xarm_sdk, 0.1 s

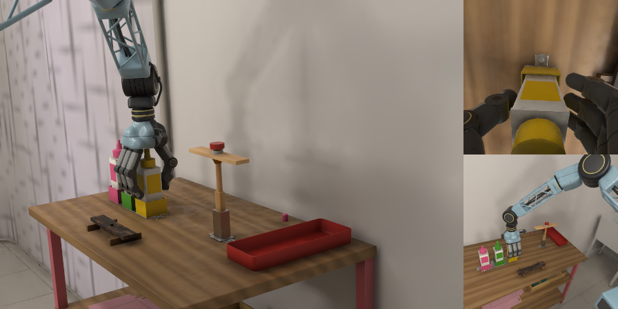R 700 423 81, 1 0 -100, -99 -14 -1, 64, tips 0 -44 176, 30 42 178, 0 42 178, -30 42 178. Camera 165 -1229 516, 42 88 -21, 90 -44 -5
arm.set_servo_cartesian([700.5, 423.3, 80.6, -179.6, 0.0, -82.2])
arm.set_gripper_position(355)
arm.move_thumb(0.0, -44.4, 175.8)
arm.move_index(30.3, 42.0, 178.1)
arm.move_middle(0.0, 42.5, 178.3)
arm.move_ring(-30.3, 42.4, 177.9)

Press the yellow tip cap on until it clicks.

arm.set_servo_cartesian([699.6, 422.8, 71.5, -179.9, -0.3, -82.2])
arm.set_gripper_position(356)
arm.move_thumb(0.0, -44.8, 175.8)
arm.move_index(30.3, 42.9, 178.1)
arm.move_middle(0.0, 42.9, 178.3)
arm.move_ring(-30.3, 42.9, 177.9)
